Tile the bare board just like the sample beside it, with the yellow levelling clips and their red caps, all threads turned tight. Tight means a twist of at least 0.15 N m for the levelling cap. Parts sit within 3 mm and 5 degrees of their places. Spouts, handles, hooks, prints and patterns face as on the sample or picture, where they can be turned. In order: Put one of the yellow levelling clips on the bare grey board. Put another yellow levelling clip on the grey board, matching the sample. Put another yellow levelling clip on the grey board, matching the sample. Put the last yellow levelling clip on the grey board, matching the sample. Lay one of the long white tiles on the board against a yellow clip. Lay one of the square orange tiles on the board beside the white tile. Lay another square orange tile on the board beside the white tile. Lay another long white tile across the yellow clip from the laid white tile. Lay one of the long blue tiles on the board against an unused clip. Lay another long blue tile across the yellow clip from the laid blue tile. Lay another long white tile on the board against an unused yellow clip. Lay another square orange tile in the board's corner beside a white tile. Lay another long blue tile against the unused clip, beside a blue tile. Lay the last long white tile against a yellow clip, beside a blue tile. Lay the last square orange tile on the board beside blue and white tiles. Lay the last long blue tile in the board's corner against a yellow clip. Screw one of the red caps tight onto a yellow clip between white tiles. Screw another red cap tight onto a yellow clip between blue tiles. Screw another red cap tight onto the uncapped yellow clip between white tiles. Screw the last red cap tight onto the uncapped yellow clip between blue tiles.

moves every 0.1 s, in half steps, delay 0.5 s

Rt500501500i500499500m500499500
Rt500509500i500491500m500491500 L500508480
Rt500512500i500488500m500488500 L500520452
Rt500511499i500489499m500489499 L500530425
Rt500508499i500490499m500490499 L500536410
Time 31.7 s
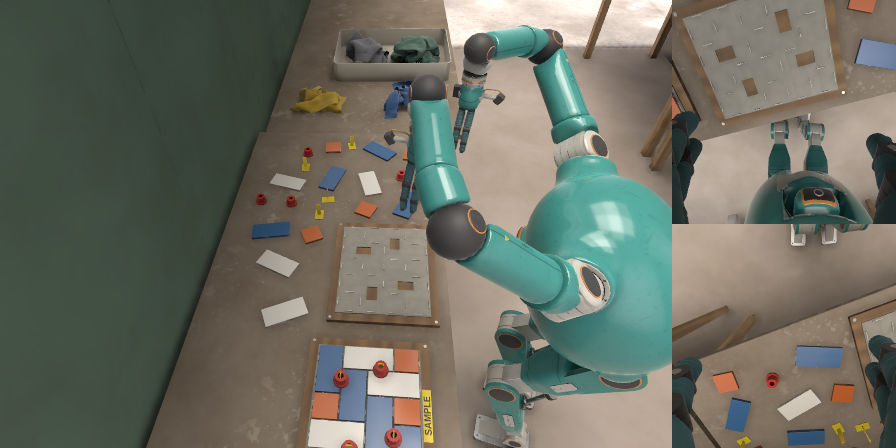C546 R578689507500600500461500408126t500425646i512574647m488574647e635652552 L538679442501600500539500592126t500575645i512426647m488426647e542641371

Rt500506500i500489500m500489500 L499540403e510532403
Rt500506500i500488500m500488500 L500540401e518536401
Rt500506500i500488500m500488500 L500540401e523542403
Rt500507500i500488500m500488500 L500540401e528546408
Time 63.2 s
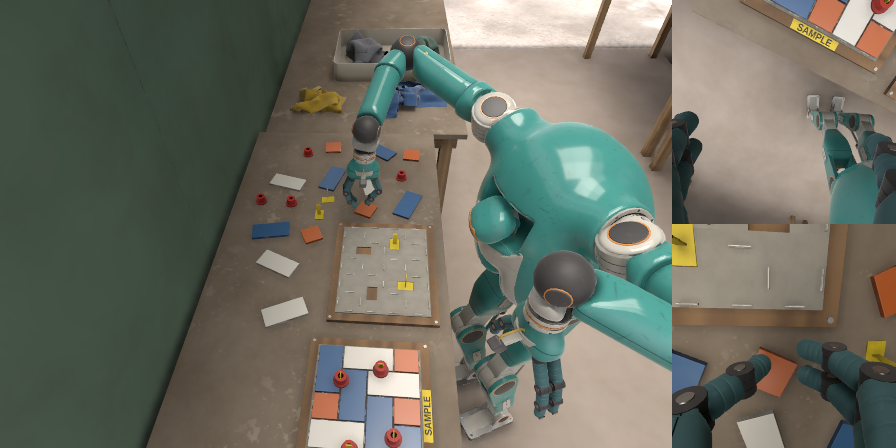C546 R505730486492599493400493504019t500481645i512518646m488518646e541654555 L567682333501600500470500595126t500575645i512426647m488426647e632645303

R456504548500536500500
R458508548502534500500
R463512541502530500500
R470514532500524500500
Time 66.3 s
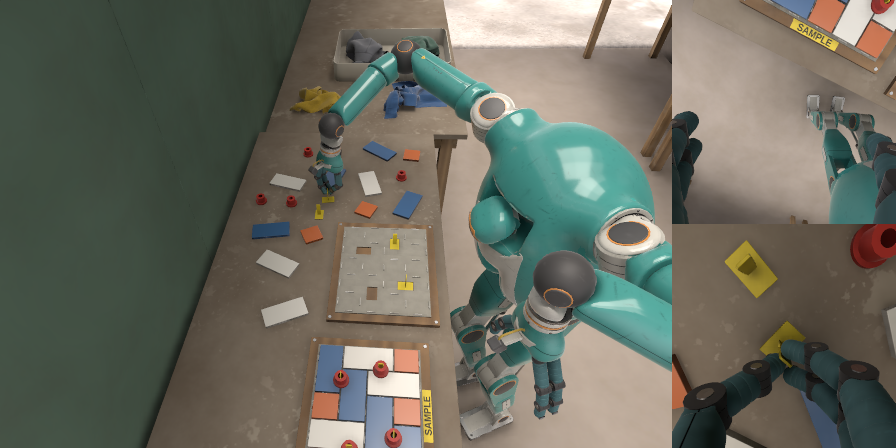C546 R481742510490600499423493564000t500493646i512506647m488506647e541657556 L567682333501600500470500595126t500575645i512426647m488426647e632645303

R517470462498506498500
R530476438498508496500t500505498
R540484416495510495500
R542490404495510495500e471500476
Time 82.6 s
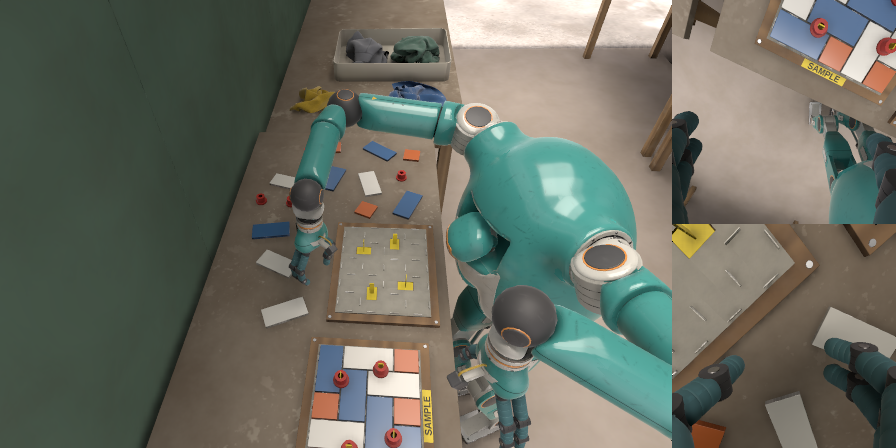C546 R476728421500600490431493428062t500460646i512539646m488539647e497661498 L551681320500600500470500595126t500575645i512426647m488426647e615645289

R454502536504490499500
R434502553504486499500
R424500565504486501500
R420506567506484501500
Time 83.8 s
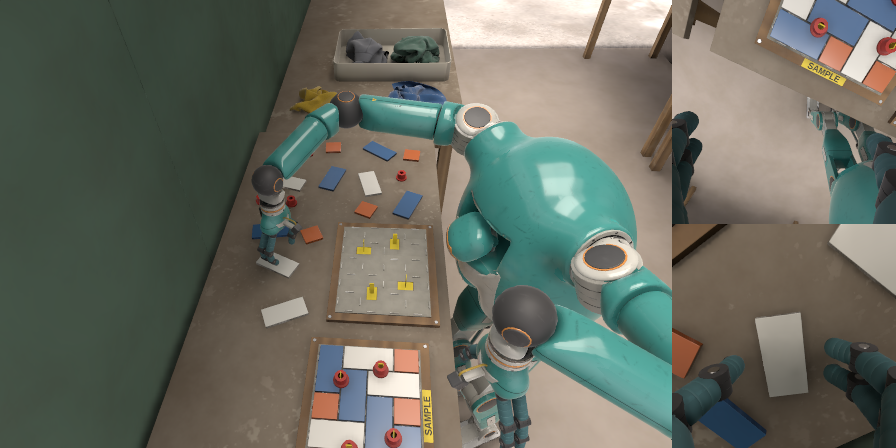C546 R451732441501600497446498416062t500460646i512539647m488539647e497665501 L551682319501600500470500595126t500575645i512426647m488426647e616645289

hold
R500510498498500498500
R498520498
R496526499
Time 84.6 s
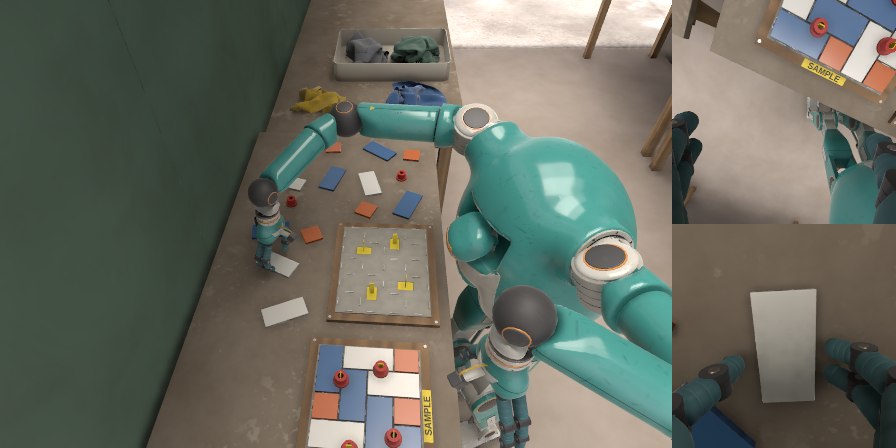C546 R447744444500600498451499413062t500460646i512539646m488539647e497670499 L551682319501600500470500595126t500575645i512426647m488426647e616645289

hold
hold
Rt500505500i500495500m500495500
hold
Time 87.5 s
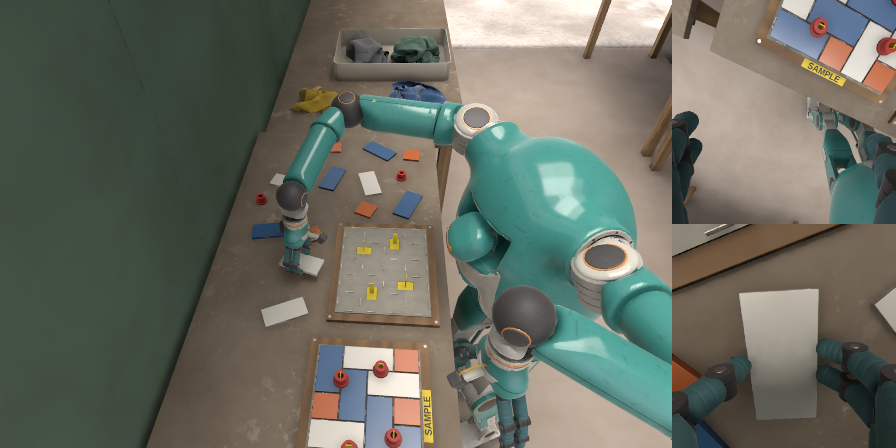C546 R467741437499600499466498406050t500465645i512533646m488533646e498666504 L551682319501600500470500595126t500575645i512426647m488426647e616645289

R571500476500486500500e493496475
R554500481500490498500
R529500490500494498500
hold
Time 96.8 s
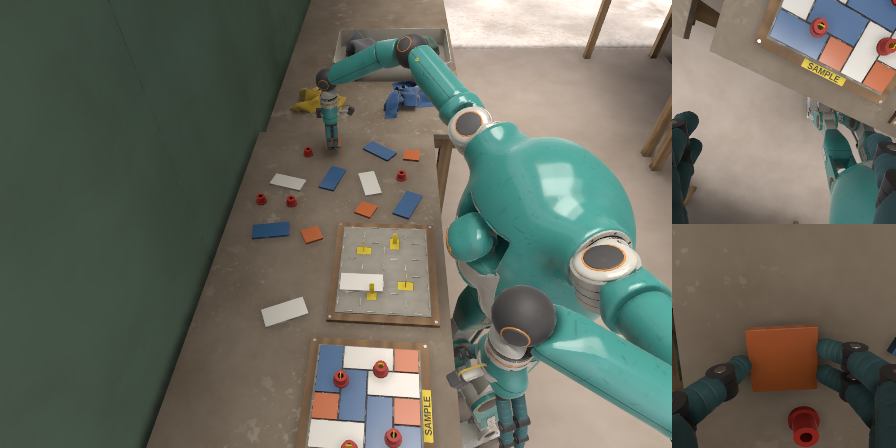C546 R483741575502600500507499400050t500466645i512533647m488533646e544651552 L551682320501600500470500595126t500575645i512426647m488426647e615645289

R512494391498468500500e506502503
R512498393500470500500
R512498391498470500500
R514502391498470500500
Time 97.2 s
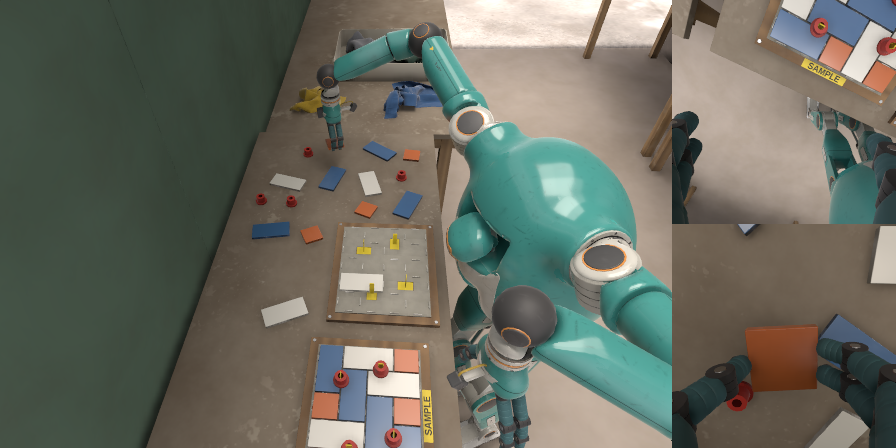C546 R485730557501600500528499404050t500466645i512533647m488533646e553645553 L551682319501600500470500595126t500575645i512426647m488426647e615645289

R512500391498470500500
R510500392498470500500
R512500391498470500500
R512500393498470500500
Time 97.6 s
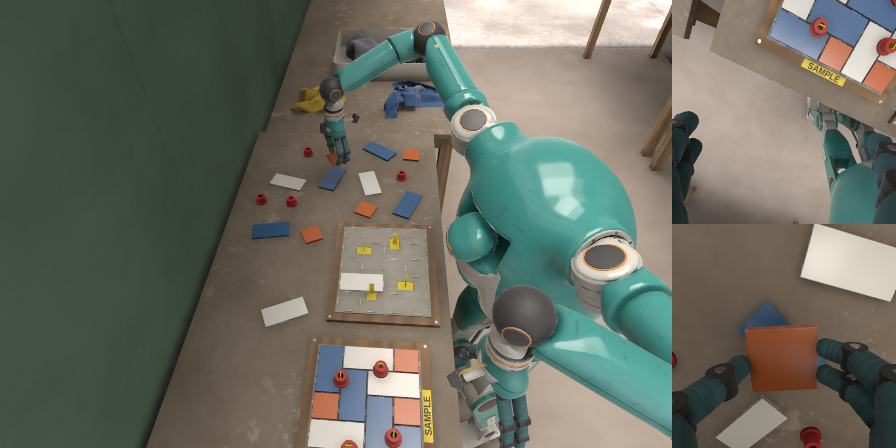C546 R488729534501600500549500413050t500466645i512533647m488533646e555644554 L551682319501600500470500595126t500575645i512426647m488426647e616645289

R512500393500468500500
R512500391500468500500
R512500391498470498500e427514463
R512500391498470498500
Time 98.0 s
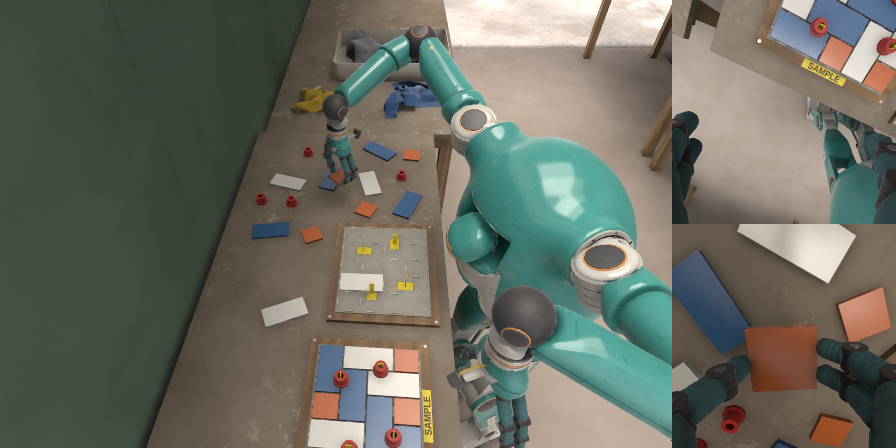C546 R490729510500600499568499427050t500466645i512533647m488533646e549645552 L551682319501600500470500595126t500575645i512426647m488426647e615645289

R512500393498470500500
R512500393498470500500
R512500393498470500500
R512504391498470500500
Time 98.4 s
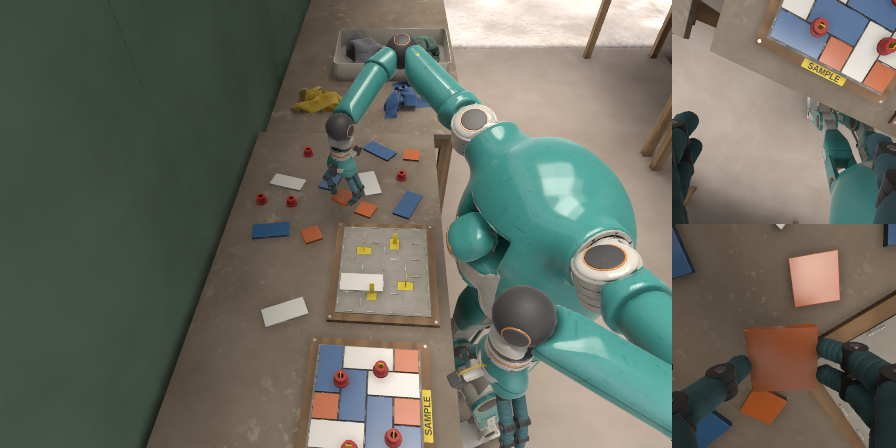C546 R493729487500600499583499444050t500466645i512533647m488533646e536649548 L551682319501600500470500595126t500575645i512426647m488426647e615645289

R512512395498470500500e434518414
R510526408498472500500e445520419
R508538426498474500500
R504548457500482500500
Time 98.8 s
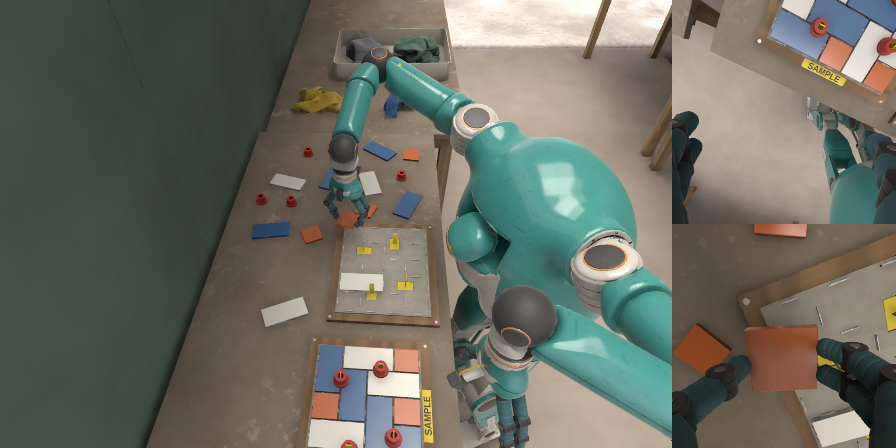C546 R496729463501600498594499465050t500466645i512533647m488533646e520653536 L551682319501600500470500595126t500575645i512426647m488426647e615645289

R502546484500492500500
R500528498498496500500
hold
hold
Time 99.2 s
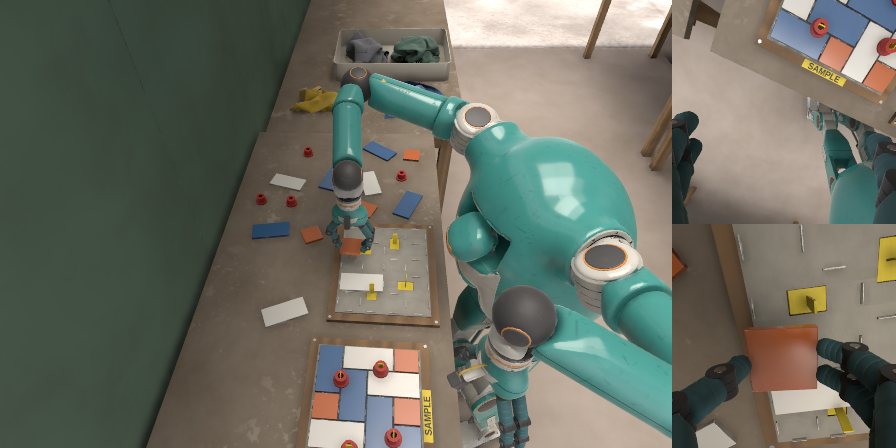C546 R499733442501600498599498486050t500466645i512533647m488533646e505657518 L551682319501600500470500595126t500575645i512426647m488426647e616645289

hold
R500504498
R498508498502500500500
R498512498
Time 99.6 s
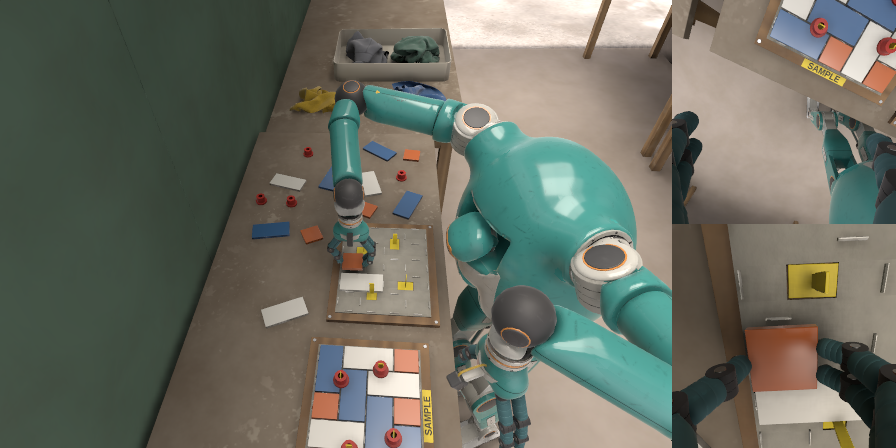C546 R499740438502600497600498493050t500466645i512533647m488533646e501663512 L551682319501600500470500595126t500575645i512426647m488426647e616645289

R498512500
R500512500
R500510500
R500506500
R500504500
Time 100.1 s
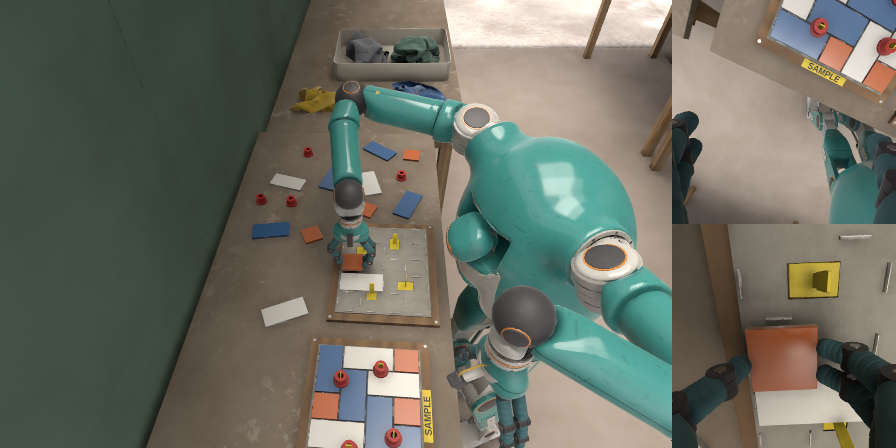C546 R499741438502600498600498493050t500466645i512533647m488533646e501663512 L551682319501600500470500595126t500575645i512426647m488426647e616645289

hold
hold
hold
R500498500t500504500i500496500m500497500
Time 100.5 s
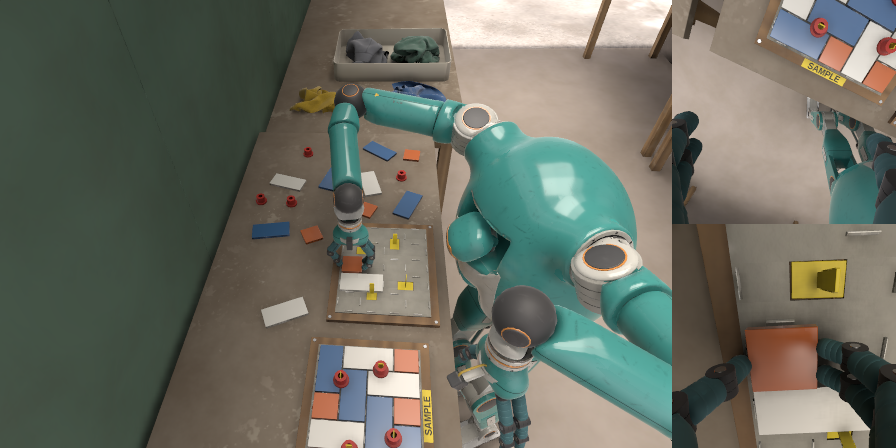C546 R499744438502600498600498493050t500466645i512533647m488533646e501665511 L551682319501600500470500595126t500575645i512426647m488426647e616645289

Rt500501500i500499500m500500501
R500498500t500499500i500502500m500502500
R500498500t500497500i500503500m500503500
R500494500t500496500i500504500m500504500
R500488500t500494500i500507500m500506500
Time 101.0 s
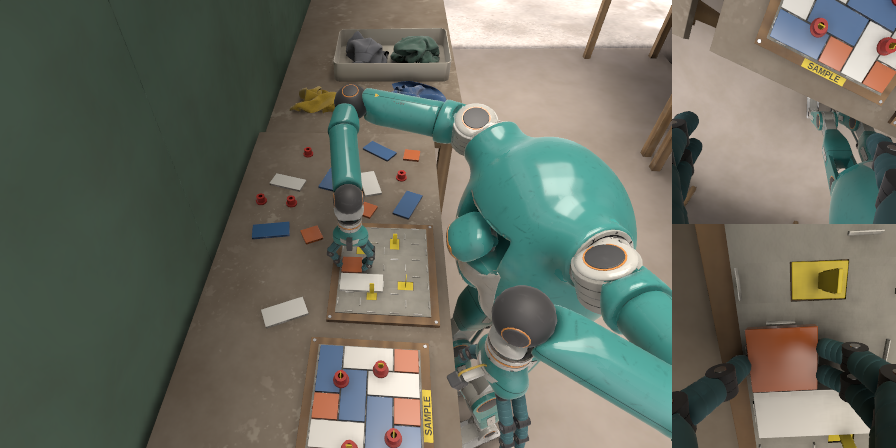C546 R499744438502600498600498493050t500466645i512533647m488533646e501665511 L551682319501600500470500595126t500575645i512426647m488426647e616645289

R495474507500496500500
R486462516500492500500m500504500
R467464537502484500500
R447474557502478500500
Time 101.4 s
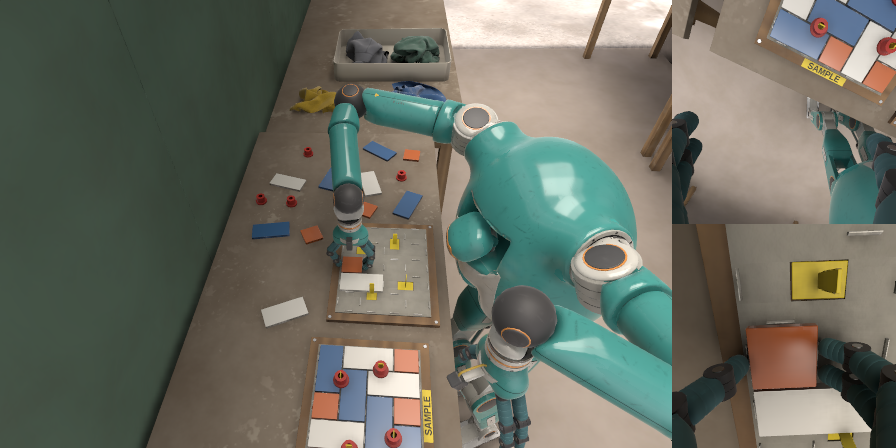C546 R499744438502600498600498493055t500463646i512535647m488535647e501665511 L551682319501600500470500595126t500575645i512426647m488426647e616645289

R439486571500476500500
R436494577500474500500e528486545
R432500578502474502500e525488537
R433506573502474502500e522496529
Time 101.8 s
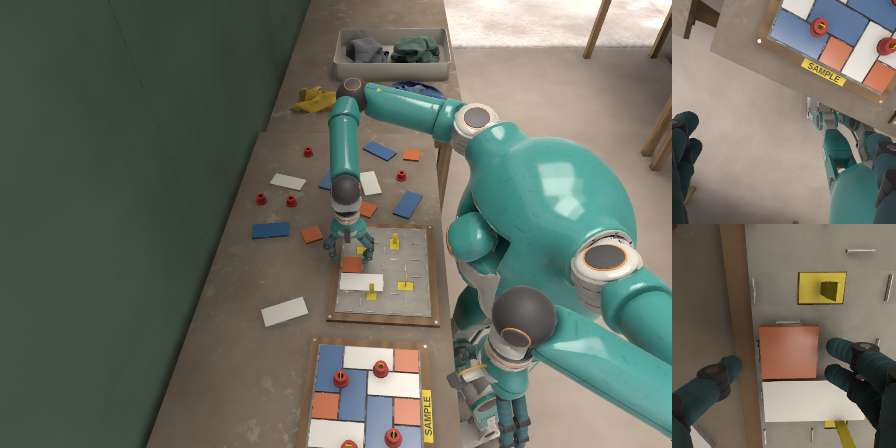C546 R497737440501600498600499497066t500458646i512541647m488541647e502662514 L551682319501600500470500595126t500575645i512426647m488426647e616645289

R440514566500476502500
R449524557500478500500
R465532541502482500500
R479532523502488502500
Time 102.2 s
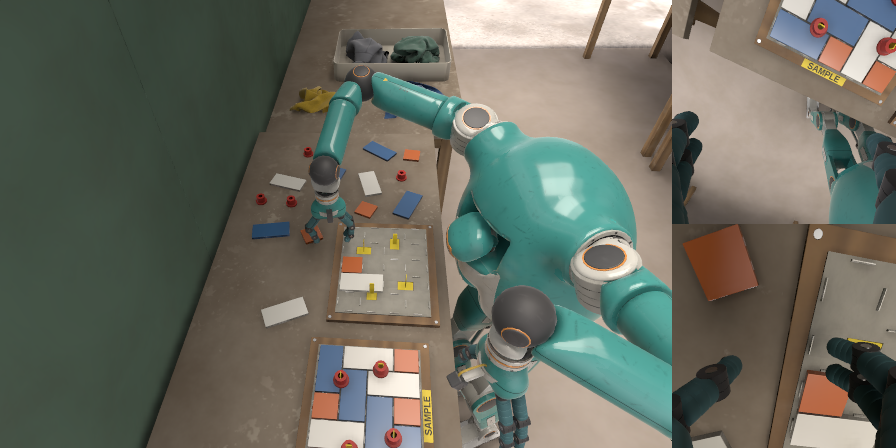C546 R483735456502600499599499516066t500458646i512541647m488541647e508658523 L551682319501600500470500595126t500575645i512426647m488426647e616645289

R491522509500494502500
hold
hold
hold
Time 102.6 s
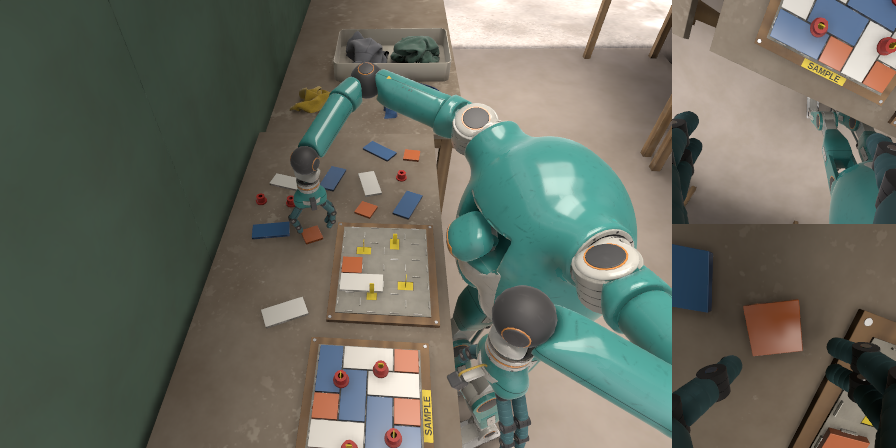C546 R471739470501600500595499532066t500458646i512541647m488541647e512659528 L551682319501600500470500595126t500575645i512426647m488426647e616645289

R500512498498500500500
R499522496t500504500i500497500m500497500
R500528498498500502500t500502500i500498500m500498500
R498526500498500502500t500504500i500497500m500497500
R500520500t500499500i500499500m500499500
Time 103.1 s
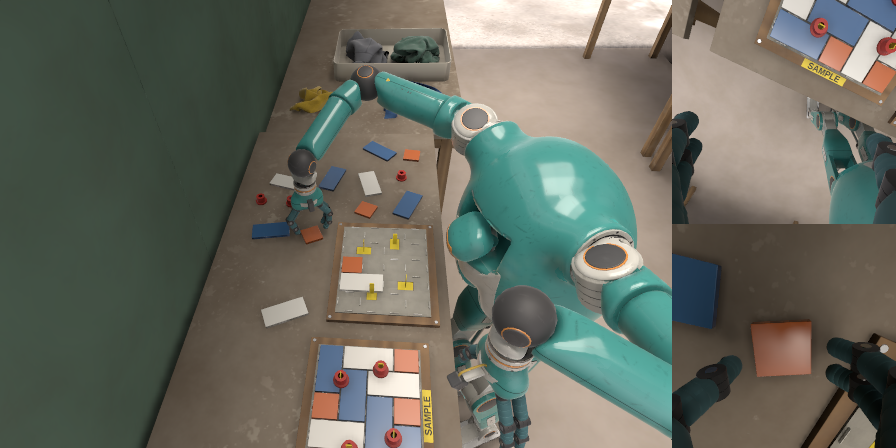C546 R469742471500600500593500536066t500458646i512541647m488541647e512661529 L551682319501600500470500595126t500575645i512426647m488426647e616645289

R500514500t500499500
R500508500i500501500m500501500
hold
hold
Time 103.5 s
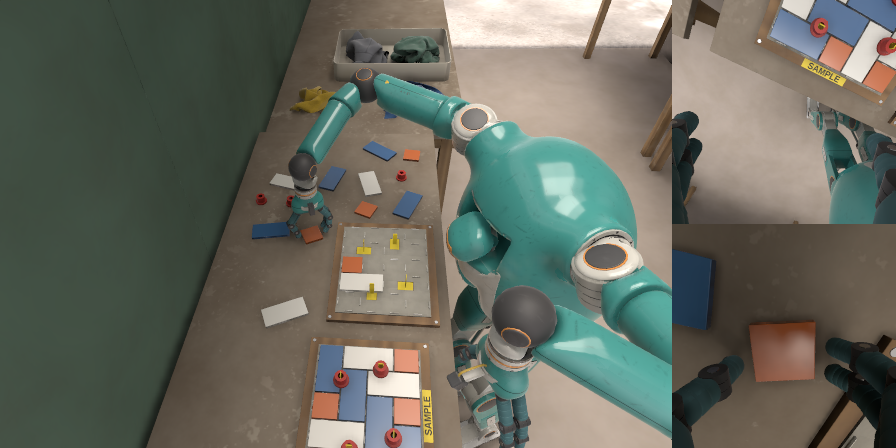C546 R469746471500600499593501536063t500460646i512540647m488540647e511663529 L551682319501600500470500595126t500575645i512426647m488426647e616645289

hold
R500508500500500500500
hold
R500506500500500500500
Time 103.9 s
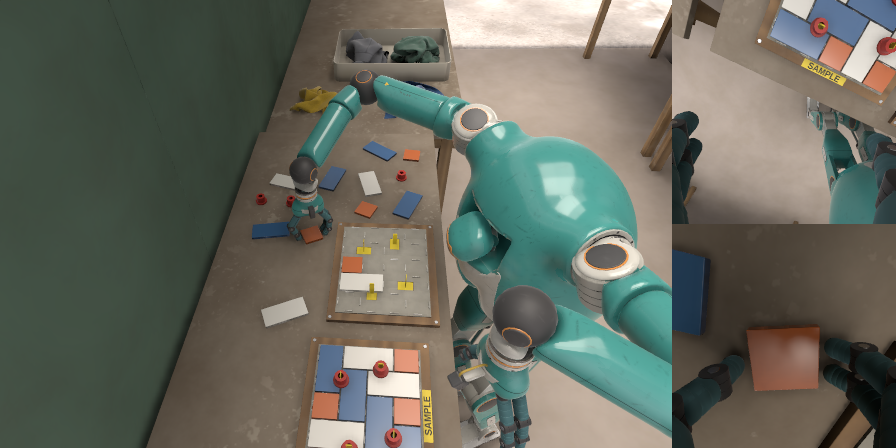C546 R469749471500600498593501536062t500460646i512539646m488539647e511664528 L551682319501600500470500595126t500575645i512426647m488426647e616645289

hold
hold
Rt500505500i500495500m500495500
hold
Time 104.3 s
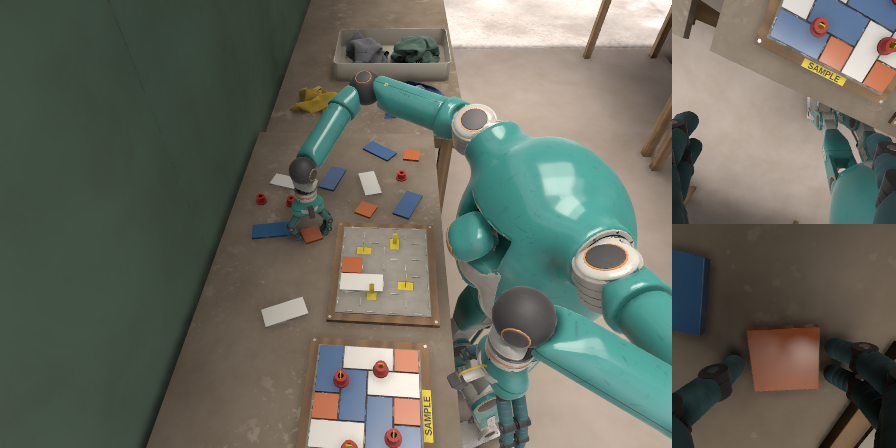C546 R469749471500600499593500536063t500460646i512540646m488540646e511664528 L551682319501600500470500595126t500575645i512426647m488426647e616645289

hold
Rt500505500i500495500m500495500
Rt500505500i500495500m500495500
Rt500505500m500495500
Rt500505500i500495500m500495500
R502506502t500501500m500499500
Rt500502500i500499500
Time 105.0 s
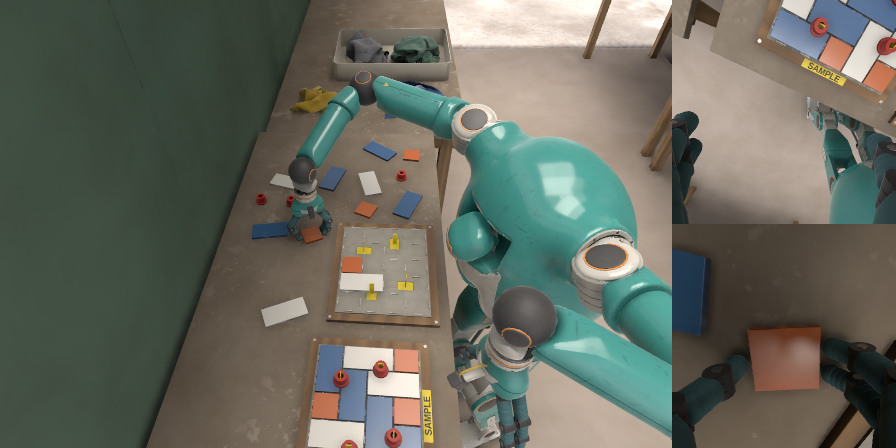C546 R468749471500600499593500536055t500464646i512537646m488536646e511664528 L551682319501600500470500595126t500575645i512426647m488426647e616645289

Rt500506499i500498500m500497500
Rt500509498i500495499m500495499
Rt500510498i500494499m500493499
Rt500510498i500493499
Rm500493499
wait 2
R502488500
R503470494500504500500
R510452472500510500500
R522448451500514500500e489476481
R532458425502516500500e477480467
R540470410502518500500e470492454
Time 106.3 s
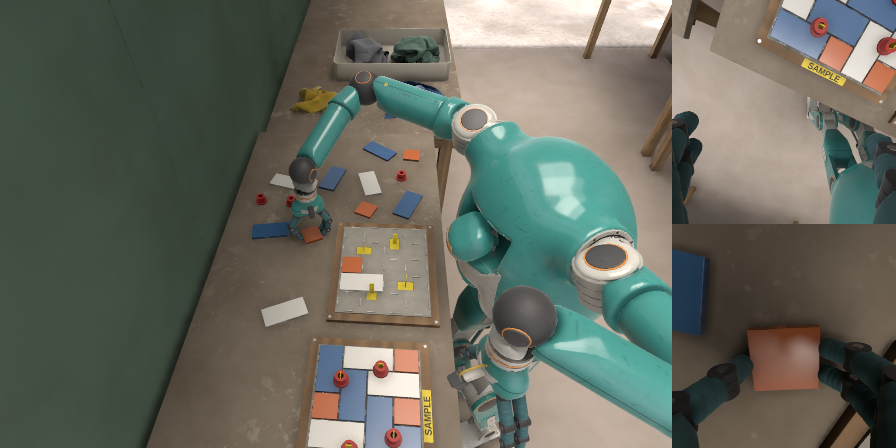C546 R469749471500600499593500536050t500467645i512534646m488534646e511664528 L551682319501600500470500595126t500575645i512426647m488426647e616645289

R543482401502518500500e464502440
R543486399502518500500e463502432
R545496397502520500500e463506422
R543500397500520500500e467508418
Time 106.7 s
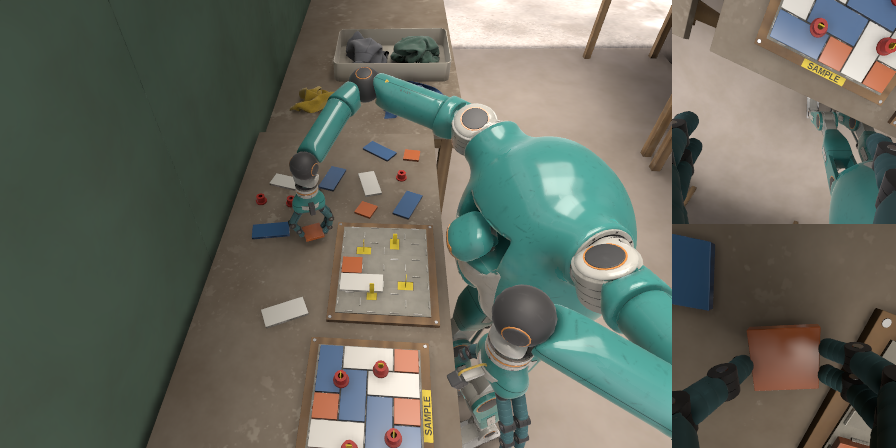C546 R471740465500600499595500530050t500467645i512534646m488534646e510661527 L551682320501600500470500595126t500575645i512426647m488426647e616645289

R543498397500520500500e472506413
R545504401502520500500e474510409
R540502408500518500500e482508412
R536510419500516500500
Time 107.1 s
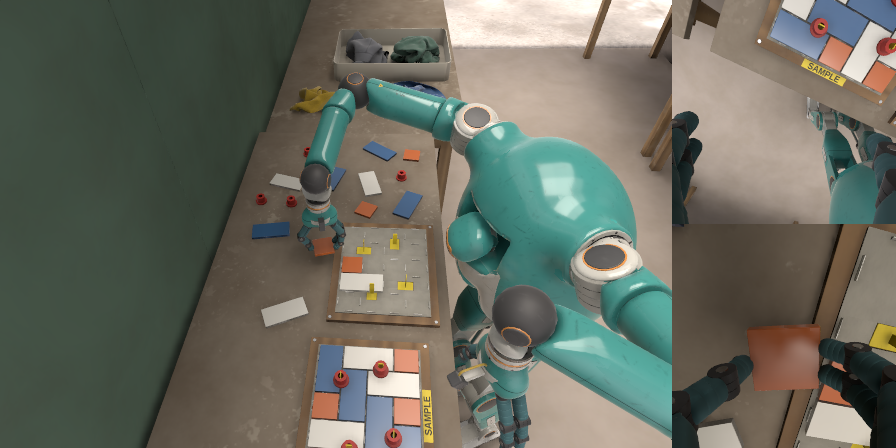C546 R480735445500600500598500517050t500467645i512534646m488534646e503660514 L551682319501600500470500595126t500575645i512426647m488426647e615645289

R525518442500512500500
R516530466500506500500
R506522485
hold
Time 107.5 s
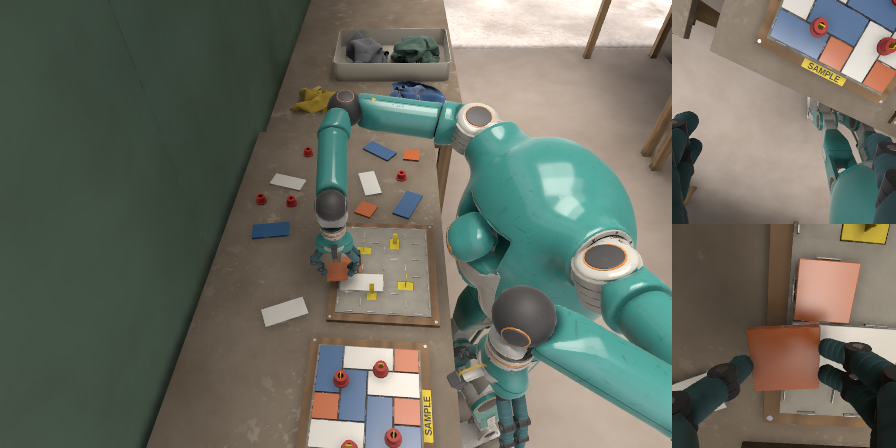C546 R490735423500600502600500502050t500467645i512534646m488534646e496661495 L551682319501600500470500595126t500575645i512426647m488426647e616645289

R500500502
hold
R500500500500502500500
R500504500
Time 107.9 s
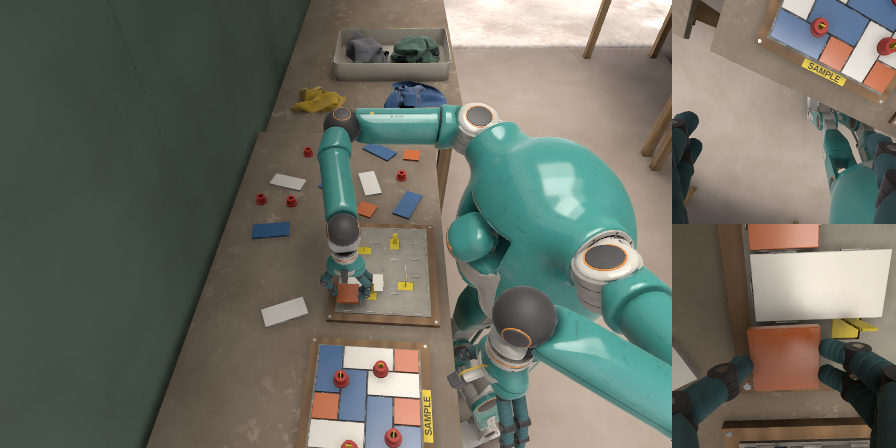C546 R496739410501600502600499493050t500467645i512534646m488534646e495665482 L551682319501600500470500595126t500575645i512426647m488426647e616645289

R502510502
R502512502498500502500
R500512500
R500512500500500500500
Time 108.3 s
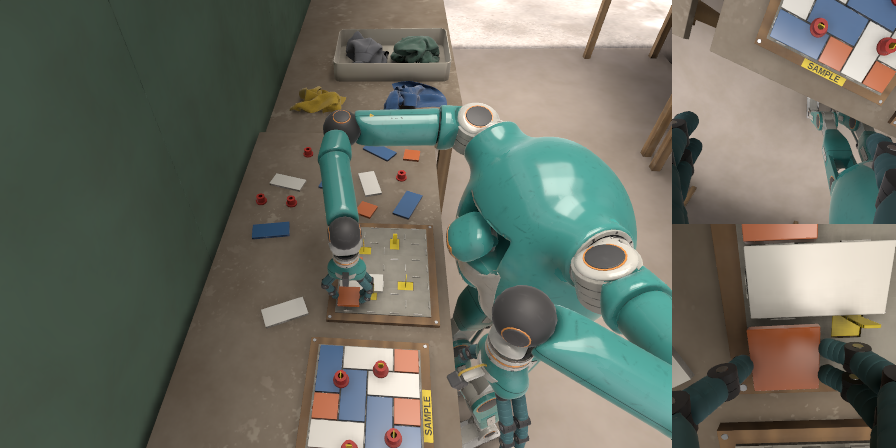C546 R497740409501600502600499493050t500467645i512534646m488534646e494665482 L551682319501600500470500595126t500575645i512426647m488426647e616645289

R500510500
R500506500
hold
R500502500
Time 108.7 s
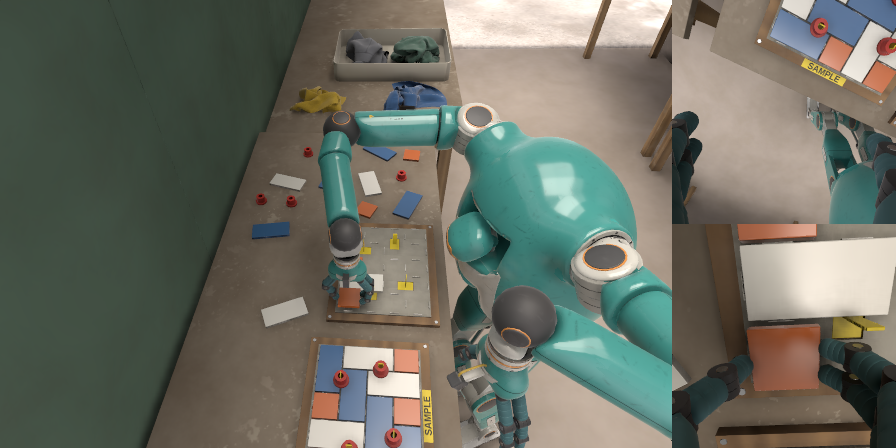C546 R497742409500600501600500492050t500467645i512534646m488534646e494666482 L551682319501600500470500595126t500575645i512426647m488426647e616645289

hold
hold
hold
Rt500505499i500497500m500496500
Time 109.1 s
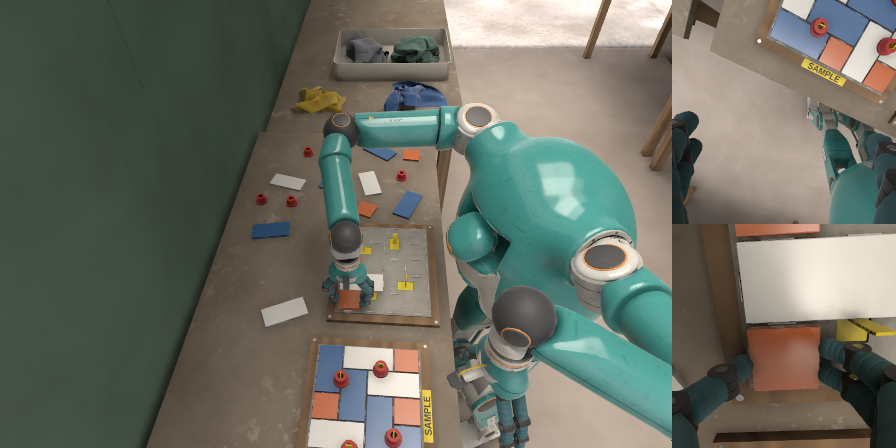C546 R497744409500600501600500492050t500467645i512534646m488534646e494668482 L551682319501600500470500595126t500575645i512426647m488426647e616645289

R502498500t500501500i500499500m500500501
Rt500498500i500501500m500502500
R500496500t500497500i500503500m500503500
R500494500t500497500i500504500m500504500
R498488500500502500500t500493500i500507500m500506500
